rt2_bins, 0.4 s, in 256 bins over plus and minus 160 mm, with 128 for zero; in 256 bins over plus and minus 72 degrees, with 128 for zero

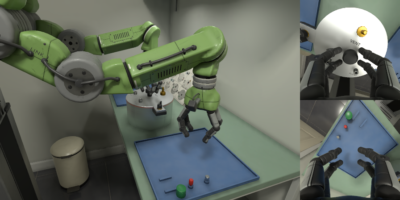R 470 -280 149, 0 1 -100, -56 83 1, 39, tips 18 -28 147, 18 27 147, -18 28 146, -18 -28 146. L 488 97 154, 0 1 -100, 27 -96 -1, 40, tips 19 28 147, 18 -28 147, -18 -28 147, -18 28 146. Base. Camera 141 -639 465, 39 83 -41, 90 -43 -1

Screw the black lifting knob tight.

0 128 128 128 128 128 128 175 128 128 128 128 128 128 128 128 128 128 128 128 128 128 129 128 128 217 174 128 128 128 128 128 128 128 128 128 128 128 128 128 128 128
